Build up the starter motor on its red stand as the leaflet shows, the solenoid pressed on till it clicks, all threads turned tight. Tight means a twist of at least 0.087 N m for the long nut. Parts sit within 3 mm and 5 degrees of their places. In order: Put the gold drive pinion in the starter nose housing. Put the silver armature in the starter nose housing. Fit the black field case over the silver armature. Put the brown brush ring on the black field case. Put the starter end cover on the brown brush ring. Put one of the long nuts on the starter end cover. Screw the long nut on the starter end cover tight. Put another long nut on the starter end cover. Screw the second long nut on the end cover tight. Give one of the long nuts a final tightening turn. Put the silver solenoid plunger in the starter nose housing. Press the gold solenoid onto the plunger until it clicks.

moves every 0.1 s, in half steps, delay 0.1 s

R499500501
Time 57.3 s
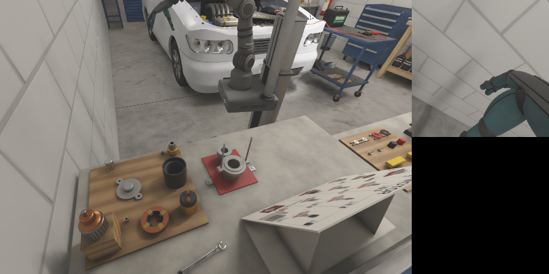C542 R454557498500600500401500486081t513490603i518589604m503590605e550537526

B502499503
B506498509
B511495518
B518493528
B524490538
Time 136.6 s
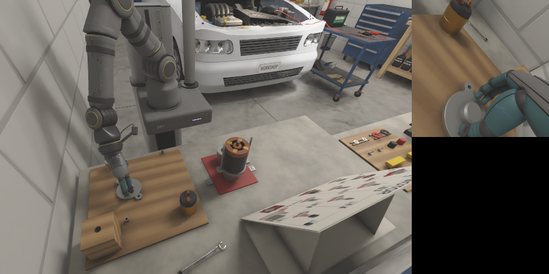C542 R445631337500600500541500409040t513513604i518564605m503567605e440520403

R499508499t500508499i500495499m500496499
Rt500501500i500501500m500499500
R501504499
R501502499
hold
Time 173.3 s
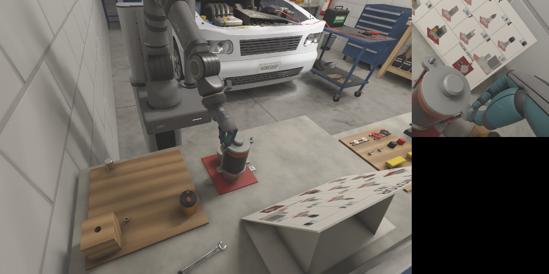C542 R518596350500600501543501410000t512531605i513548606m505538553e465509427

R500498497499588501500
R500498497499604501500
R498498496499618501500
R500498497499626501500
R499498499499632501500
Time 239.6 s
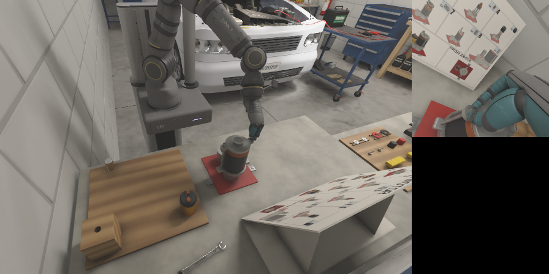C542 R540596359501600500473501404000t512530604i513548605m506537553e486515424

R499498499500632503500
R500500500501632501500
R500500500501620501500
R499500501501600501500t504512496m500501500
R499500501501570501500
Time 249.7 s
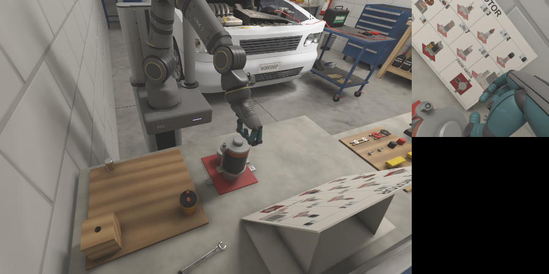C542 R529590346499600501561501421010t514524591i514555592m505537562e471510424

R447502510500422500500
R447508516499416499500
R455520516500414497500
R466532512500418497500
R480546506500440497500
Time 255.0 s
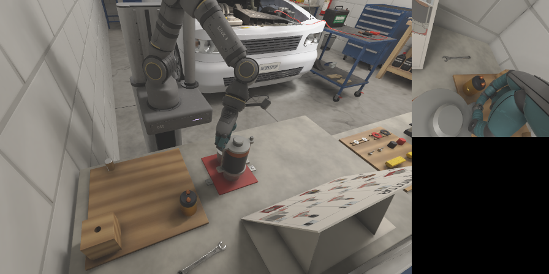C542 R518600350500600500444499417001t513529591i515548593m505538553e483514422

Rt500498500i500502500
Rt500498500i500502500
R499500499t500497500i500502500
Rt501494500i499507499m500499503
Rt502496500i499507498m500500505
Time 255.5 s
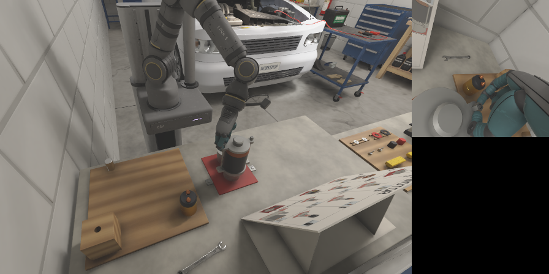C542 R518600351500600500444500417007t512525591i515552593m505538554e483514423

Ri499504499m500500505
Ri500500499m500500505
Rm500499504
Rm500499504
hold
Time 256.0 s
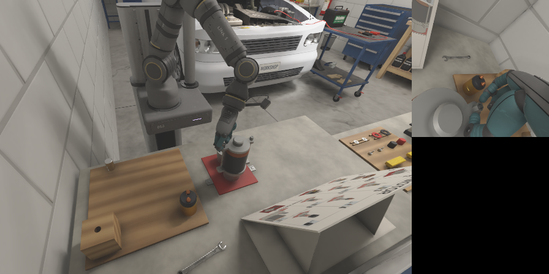C542 R518600351500600500444500417011t514523591i515556591m505536562e483514423

hold
R500474500501488499500
R504452501501476499500
R520444505500452500500
R536456512500434500500
R554472518500418500500
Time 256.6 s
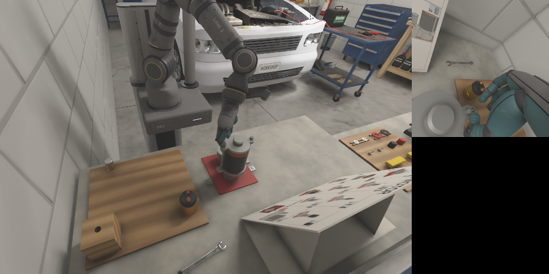C542 R521592352500600500465500406010t514523591i515556591m505536562e475511425

R564484522500412500500
R571498523500408500500
R571508523500406500500
R561520519501410499500
R550532517501418499500
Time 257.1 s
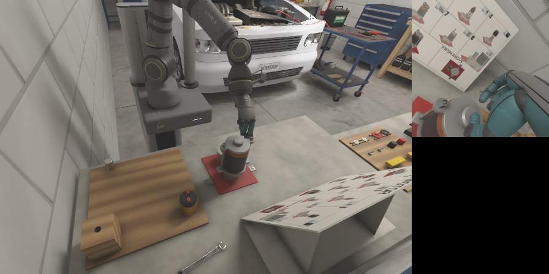C542 R535591357499600500527500404010t514523591i515556591m505536562e471510426

R530544509500440497500
R514550502500462497500
R501538499500482497500
R499520499
R499506499500498500500
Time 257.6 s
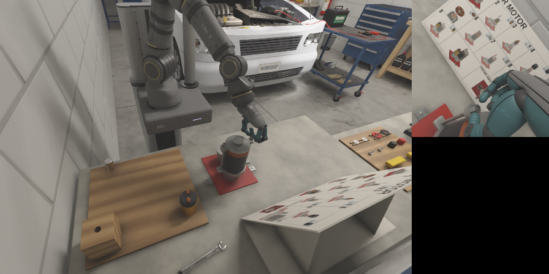C542 R540600358500600500559500420010t514523591i515556591m505536562e474511423

hold
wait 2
R499498499
Rt501505499i500495500
hold
Ri500495500
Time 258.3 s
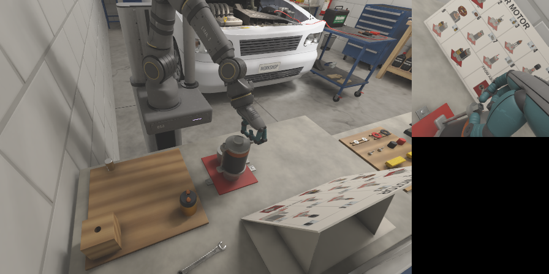C542 R540600358500600500560500420007t514525591i515553591m505536562e474511423

Rt500502500i500495500
Ri501495500
R499500499500502500500t500501500i501495500
Rt500501499i501496498
Rt501512493i502488491m500500498
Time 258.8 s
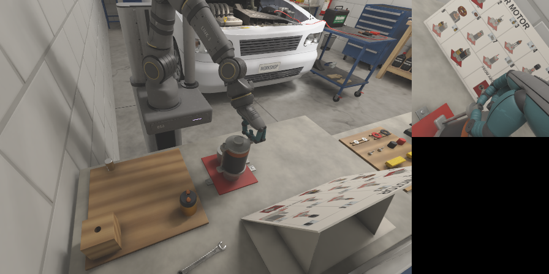C542 R540600358500600500559500419002t515528590i516548592m506536562e474511423

R499500501500510500500t503520486i504481484m500500497
R499498501501528499500t504522485i505479482
R499498501500546500500t504523484i505477481m500500497
R499496501500554500500t504524484m500500497
R497496500500546500500
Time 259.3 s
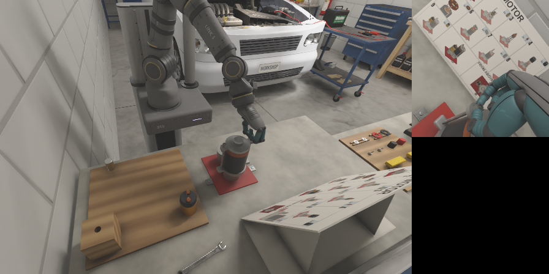C542 R540600358500600500544500410000t514529590i515548592m506537559e477511425

R497496500500528500500t505523483i506476479m500500497
hold
R497498500500504500500
Rt506524482m500500498
hold
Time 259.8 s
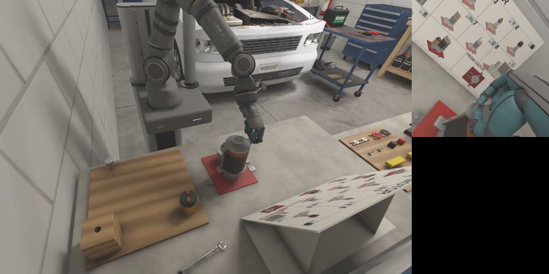C542 R540600358500600500529500404000t513529591i516548593m506537555e478512426

hold
Rt504513492i503486490
Rt500499500i500499500m500500501
Ri500501500
Rt500498500i500502500
Rt500498500i500503500
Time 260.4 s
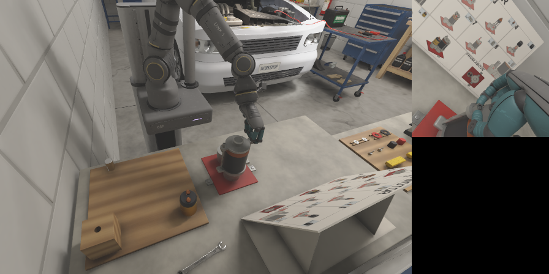C542 R540600359500600500529500404003t513528591i515549593m506537555e478512426

Rt500497500i500503500
Rt500494500i499508499m500500503
Rt501496500i499505499m500500505
Rm500500505
Rt502500500m500500504
Rm500500503
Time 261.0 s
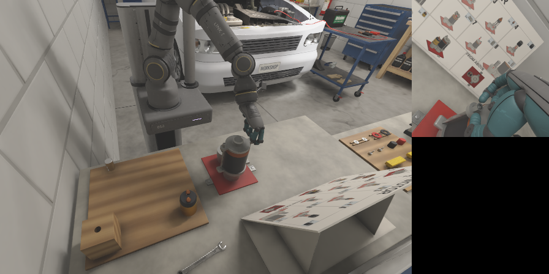C542 R540600359500600500529500404010t514523591i514556592m506536561e478512426

hold
hold
R499478499
R499456499
R499442499
R499444499
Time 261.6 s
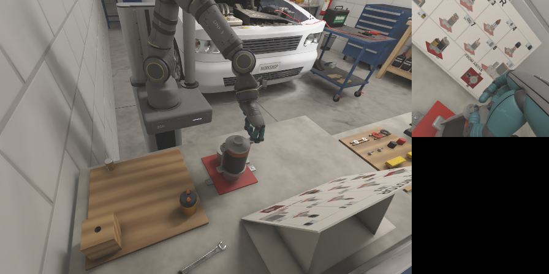C542 R540595359500600500529500404010t515523591i514556592m506536562e475511426

R499462499
hold
hold
hold
hold
Rt500498503i500503504m499500504
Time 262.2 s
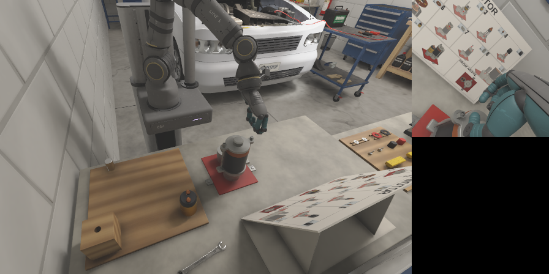C542 R540589359500600500529500404010t515523591i514556592m506536562e473510427

Rt500489511i500514512m499502518
Rt499477514i501526513m498520536
Rt501473510i503526508m498547538
Rt499477502i504519500m499546524
Rm500533508
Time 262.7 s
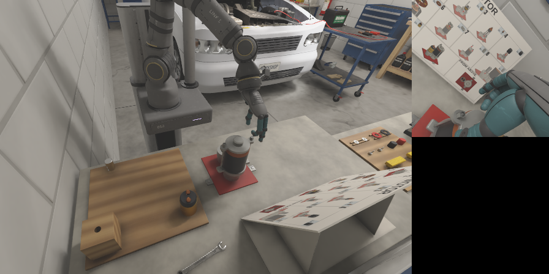C542 R540589359500600500529500404076t514494604i517587605m503578606e473510427

Rt498493498m500517500
Rm500508500
hold
hold
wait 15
Re497500494
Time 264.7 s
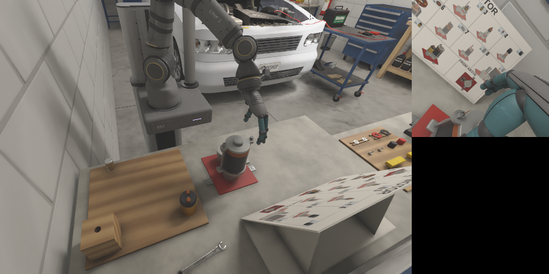C542 R540589359500600500529500404081t513489603i518589604m503589606e473510427

hold
Re494500489
hold
hold
Re494500492
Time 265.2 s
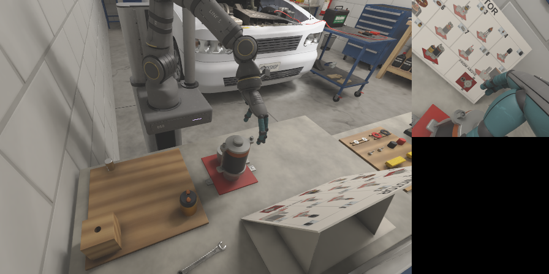C542 R540589358500600500528500404081t513489603i518589604m503589606e472510425

hold
R497496497t500508502i500493502m500498500
R490482499t500514502i500488502m500492500
R477468498500502500500t500515501i500485501m500489500
R452464499t500508500m500489500
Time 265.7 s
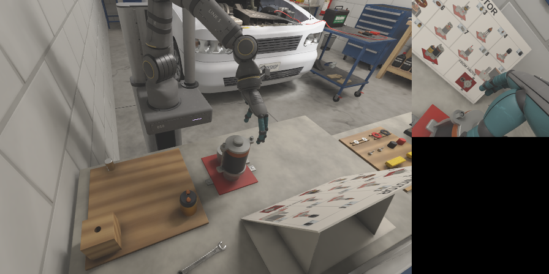C542 R538587358500600500528500404067t513501605i518578606m503583606e469510425

R431468498500502500500t500503500i500498500m500491500
R405478499500502500500t500502500i500499500m500495500e451496558
R387486498500504500500t500504500m500501500
R373490498t500511500i500494500m500500499
R370492498501504501500t500501500i500502500
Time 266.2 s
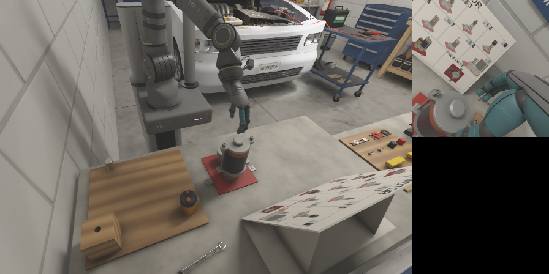C542 R521582358500600499526499404056t513506605i518573606m503576606e459509438

R367492499501504501500t500508500i500496500m500494500
R367494499501504501500t500495500i500502500m500498501
R367492499501504501500
R367492499501504501500m500501500
R367494499501504501500
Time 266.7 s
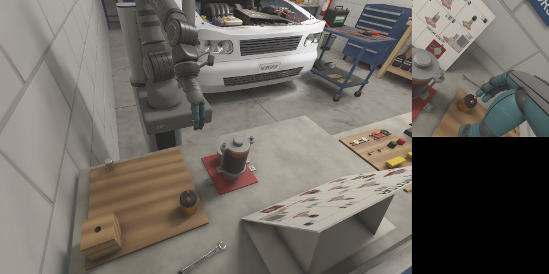C542 R491581358500600500524500403053t513507605i518573606m503573606e447513451

R370496498500504500500
R378500498500504500500
R390504498500504503500
R401508498500504503500
R407510497
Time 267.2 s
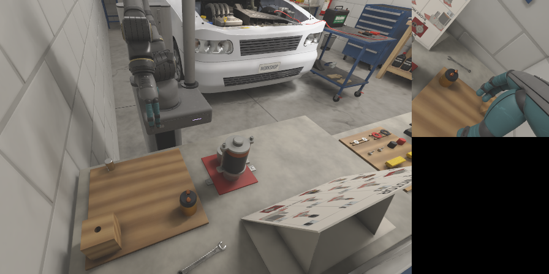C542 R465580358501600500521500402055t513506605i518573606m503573605e440518458

R412514497e478512506
R415520497501502501500e484506502
R422526498501504501500
R428530498
R433534498
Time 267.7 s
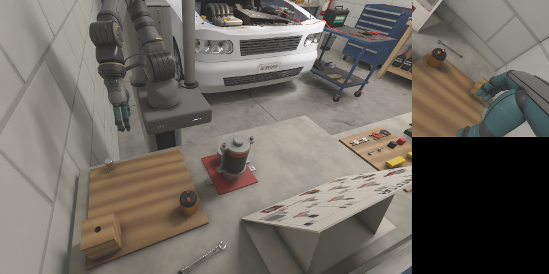C542 R444585358501600500519500402055t513506605i518573606m503573605e436519459

R436538498500502500500
R440544496
R445550498499504501500
R450558497
R456564500
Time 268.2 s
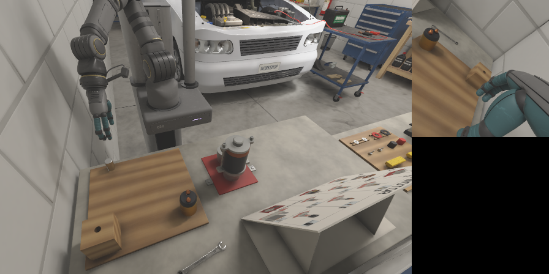C542 R432594358501600500517500402055t513506605i518573606m503573605e432520455

R463568498501502501500
R469570498
R476574497501504501500
R482580499
R487582499
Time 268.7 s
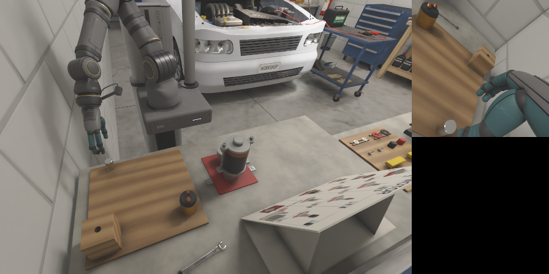C542 R425610358500600500516500401055t513506605i518573606m503573605e425521447

R493576499500502500500
R496550499
R499524499
hold
hold
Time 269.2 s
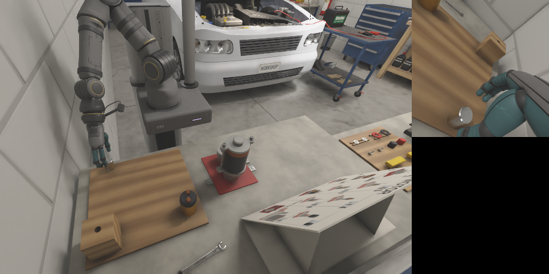C542 R423622358500600500515500401055t513506605i518573606m503573605e421523441

hold
hold
hold
R503500497
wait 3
R501508501t500502500m500497500
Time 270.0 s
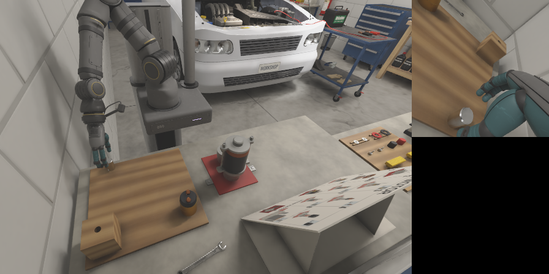C542 R423622358500600500515500401055t513506605i518573606m503573605e421522441

R501516501t500508500i500494500m500492500
R501524501t500511500i500491500m500489500
R501528501t500510500i500491500m500495500
R503524500t500503500i500496500m500495500
R501518499i500498500m500499500
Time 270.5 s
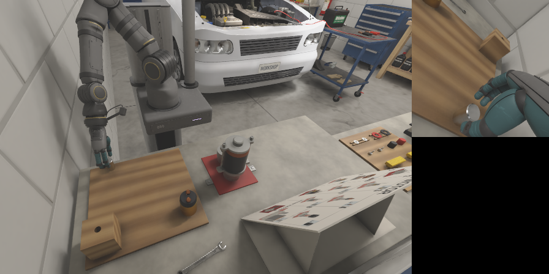C542 R424627358500600500515500401036t513516605i518564606m503564605e419524438

Rt500503499i500495499m500497499
Rt500501500i500497500m500498500
Rt500503499i500496499
R501500499t500508499i500494499m500497500
Rt500501500i500501500m501500500
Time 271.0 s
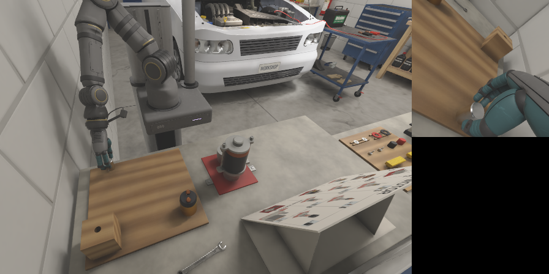C542 R424628358500600500515500401028t513519604i518559605m503561605e419524437

Rt500500501i500499500m500497500
Rt500502500i500497500m500495500
Rt500504500
Rt500505500i500496500m500495500
Rt500504500i500496500m500499500
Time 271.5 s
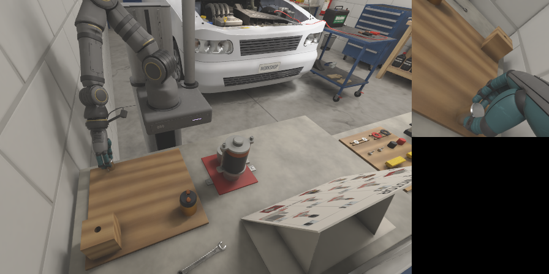C542 R424628358500600500515500401021t513522604i518556605m503556605e419524437

Rt500501500i500501500
Rt500505498i500498499m500498499
Rt501510497i500495498m500496498
Rt500509498
Rm500496499
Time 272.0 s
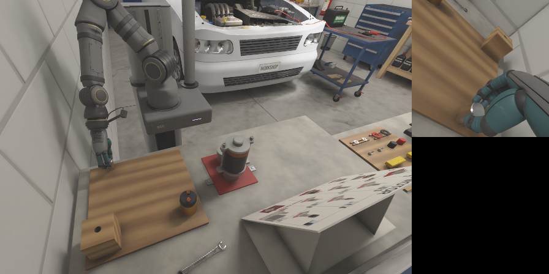C542 R424628358500600500515500401019t513524604i518555605m503556605e419524437

hold
hold
R501474499500502500500
R501448499
R504420498500504500500
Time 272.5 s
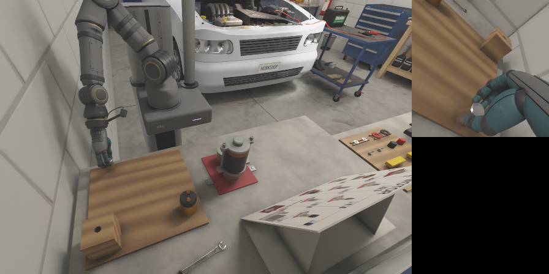C542 R424624358500600500514500401019t513524604i518555605m503556606e421523440

R507410498500506500500
R513406495500510500500
R517412494500510500500t500510497i499494499m500495498
R521418492500510500500t501511497i499493499m501494498
R524426489500510500500t501512496i499493498
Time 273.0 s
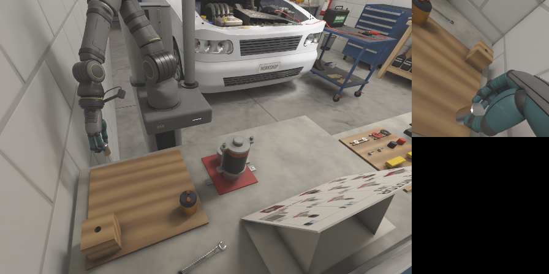C542 R426605358500600500507500400018t513524604i518554605m503556605e433517449

R531432488500512500500t501513497i499492498m501493498
R538438486500512500500
R545444484500512500500
R546452483500510500500
R550462481500512500500
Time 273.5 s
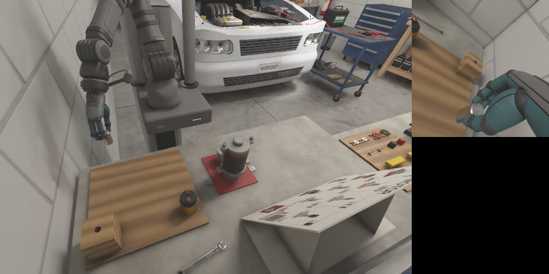C542 R434591355500600500498500400018t513524605i517554605m504555606e443514452

R555472480500512500500
R562480478499514499500
R569488477499514499500
R573496475500516500500
R576504475500516500500
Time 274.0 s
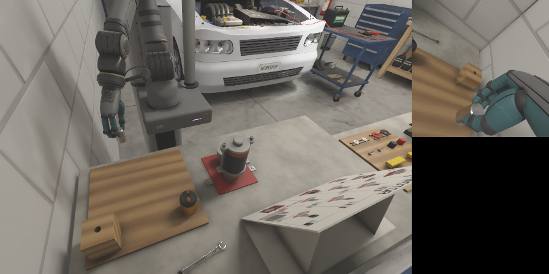C542 R448587351500600500487500401018t513524605i517554605m504555606e452512450

R580512476500518500500
R586516479499520499500
R587520486500522497500
R588520494500522497500
R589520504500524500500
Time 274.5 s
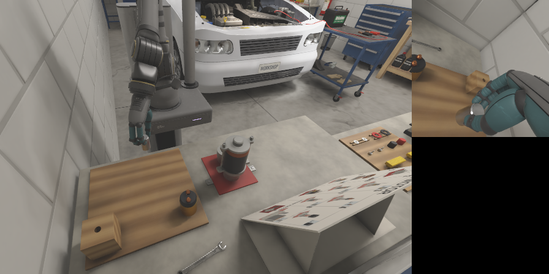C542 R467591347500600500472500404018t513524605i517554605m504555606e460510442

R592520510500526500500
R598522518500528500500
R601524526500530497500
R607524535499532499500
R609526542499536499500
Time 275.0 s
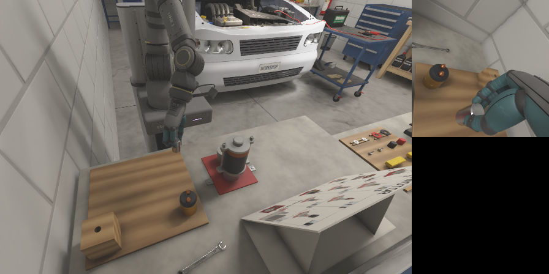C542 R488596352500600500453500412018t513524605i517554605m504555606e464509434

R612526547500538500500
R613526552501540499500
R609528556501540499500
R604528556500540497500t500513496i500493498e557528416
R589534551500538500500
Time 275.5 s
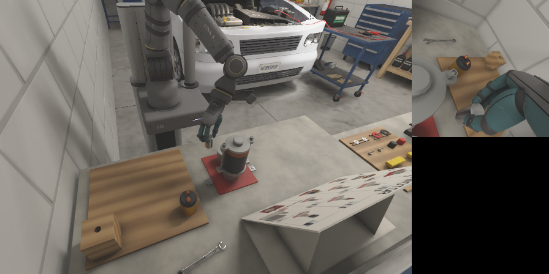C542 R513602364500600500429500430018t513524605i517554605m504555606e472512415

R572538543500534500500
R546548527500526500500
R525548515501518499500
R509534505501510499500
R501516501
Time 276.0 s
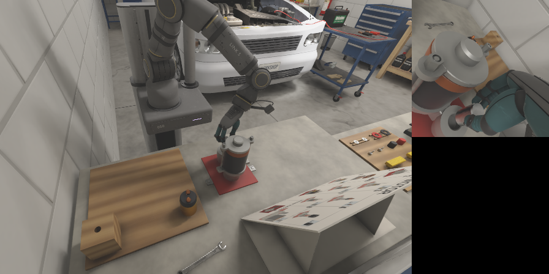C542 R524612370500600500417500444018t513524605i518554605m504555606e482519405

R499502499499502499500
R499498499
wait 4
R497498500
hold
hold
hold
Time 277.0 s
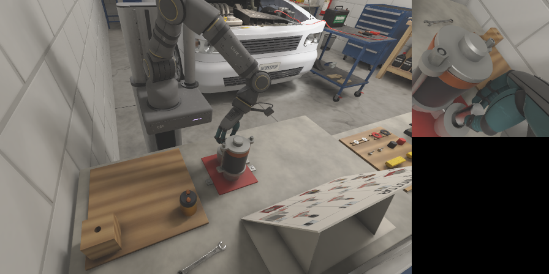C542 R523612370500600500416500445018t513524605i518554605m504555606e483519405

R497506497501500501500
R496516499
R497530500
R499536499
R499536499
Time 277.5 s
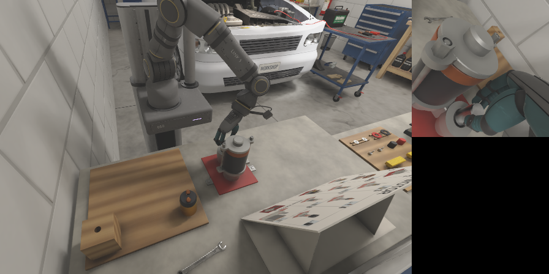C542 R523617370500600500416500445018t513524605i518554605m504555606e484521403

R499528499
R497516500
hold
hold
R499502499503500500500
hold
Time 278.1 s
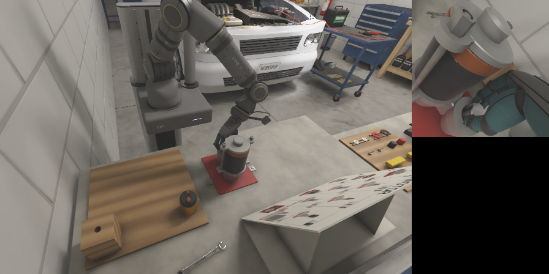C542 R523620370500600500416500445018t513524605i518553605m504555606e486523401

hold
R499502499500500500500t500510497i500495498m500495498
Rt500503499i500498499m500498499
Rt500499500i500501500m500501500
R499498499t500499500i500502500m500502500
R497476497500496500500t500499500i500502500m500502500
R491450495500492500500t500498500i500503500m500503500
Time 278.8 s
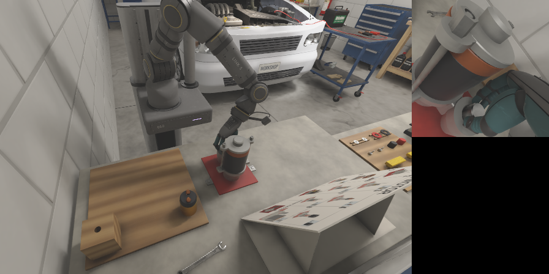C542 R523620370500600501416500445021t513522605i518555605m504556606e485522402

R484434491500486500500t500495500i500506500m500506500
R475434485500484500500t500490500i500511501m500510500
R470444477500480500500t500486500i500515501m500514500
R462454470500478500500t500483500i500517500m500516500
R452468463500474500500t500482500i500518500m500518500
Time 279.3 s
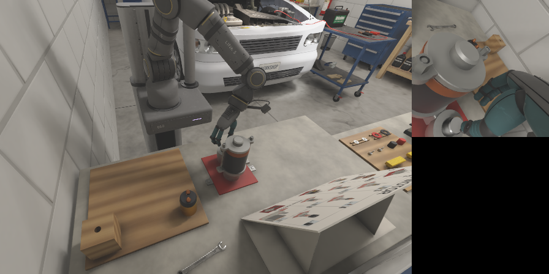C542 R519608367500600501423500436046t513510605i518569606m504569606e477515410

R443478458500472500500t500483499i500516499m500516499
R436488451500466500500
R436496445500462500500t500495499
R436502437500456500500m500502500
R441506428500452500500
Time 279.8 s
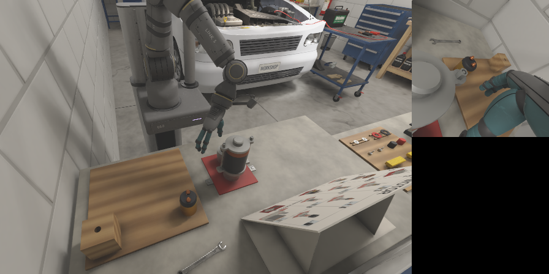C542 R507604357500600501442500419081t513491604i518587605m504587605e469511419

R446506417500446500500
R455506408499442499500
R464508398499434499500
R470510392499430499500
R477514396499430499500
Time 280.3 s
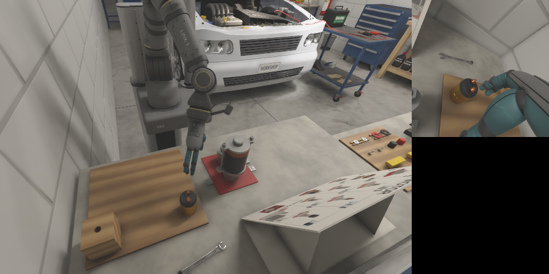C542 R496606335500600501488501401081t513491604i518587605m503588605e465511415

R482520409499434499500
R487530433499444499500
R490536455499454499500
R495528476499470499500
hold
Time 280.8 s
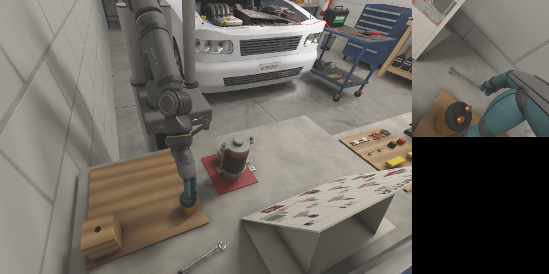C542 R493612322499600500526500403081t513491604i518587605m503588605e457517402

hold
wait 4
R500500500
hold
R501500501
hold
